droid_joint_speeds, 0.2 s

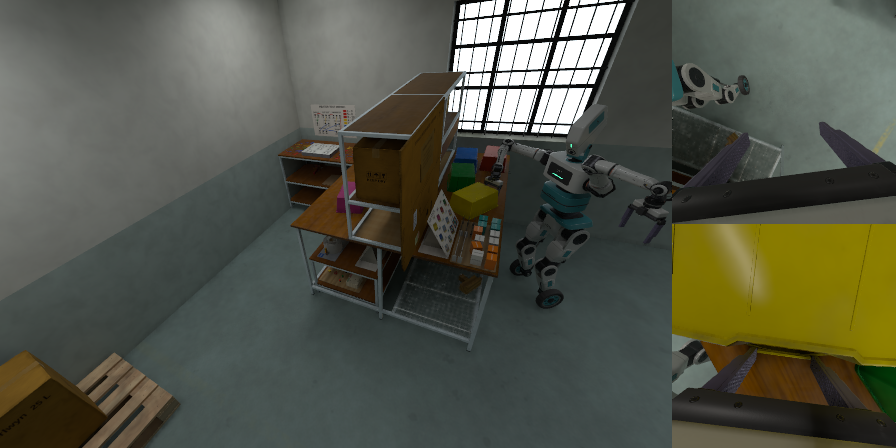R joints 103 58 -114 115 88 -71 32, 432 -257 913, 9 4 -100, 41 -91 0, 99. L joints 136 10 79 97 45 86 71, 170 603 1165, 0 0 -100, 0 100 0, 128. Torso joints 387. Base. Camera 1684 1652 2210, 1 -81 -58, -99 7 -11

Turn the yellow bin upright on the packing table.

[0.00, -0.04, 0.00, -0.03, 0.03, -0.03, -0.02, 0.29, 0.00, 0.00, 0.00, 0.00, 0.00, 0.00, 0.00, 0.00, 0.000, 0.000, 0.000, 0.00]
